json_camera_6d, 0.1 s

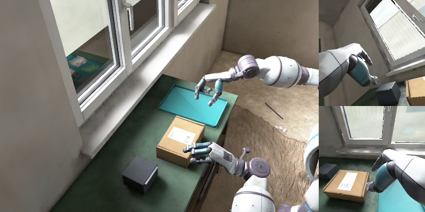R 213 -32 1389, -39 89 26, -83 -46 33, 30, tips 21 23 153, 22 93 155, 9 54 92. L 125 196 1148, -86 17 48, 46 65 60, 31, tips 21 -23 153, 22 -93 155, 9 -54 93. Camera 1886, -2 -73 -68
{"right": {"position": [0.213, -0.032, 1.389], "rotation": [-0.409, 0.086, -0.908, -0.827, -0.456, 0.330], "gripper": 0.030, "thumb": [0.021, 0.023, 0.153], "index": [0.022, 0.093, 0.155], "middle": [0.009, 0.054, 0.092]}, "left": {"position": [0.125, 0.196, 1.148], "rotation": [0.204, -0.740, 0.641, 0.464, 0.649, 0.603], "gripper": 0.031, "thumb": [0.021, -0.023, 0.153], "index": [0.022, -0.093, 0.155], "middle": [0.009, -0.054, 0.093]}}

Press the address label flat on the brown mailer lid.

{"done": true}
